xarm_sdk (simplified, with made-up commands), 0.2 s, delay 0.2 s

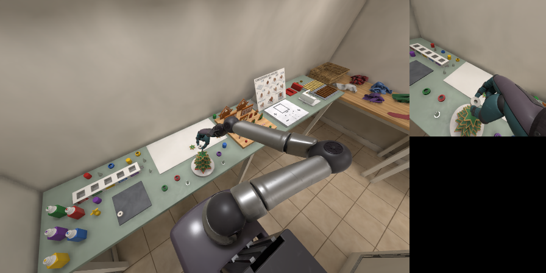R 423 -137 249, -6 37 -93, 99 17 0, 9, tips 15 30 124, 16 65 125, 7 45 63, -10 43 56, -22 42 51. Base. Camera 5 108 889, 55 -36 -76, -55 -84 0
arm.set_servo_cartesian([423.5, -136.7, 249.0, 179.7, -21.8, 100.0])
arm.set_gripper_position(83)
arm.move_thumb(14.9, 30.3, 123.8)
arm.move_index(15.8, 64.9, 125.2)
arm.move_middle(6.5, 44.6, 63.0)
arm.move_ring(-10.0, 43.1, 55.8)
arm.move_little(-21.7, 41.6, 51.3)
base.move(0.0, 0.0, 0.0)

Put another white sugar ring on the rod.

arm.set_servo_cartesian([422.7, -151.0, 247.1, 180.0, -21.9, 99.5])
arm.set_gripper_position(0)
arm.move_thumb(15.9, 40.4, 121.0)
arm.move_index(17.1, 54.0, 122.2)
arm.move_middle(6.5, 44.7, 63.0)
arm.move_ring(-10.1, 43.4, 55.6)
arm.move_little(-21.0, 40.8, 52.1)
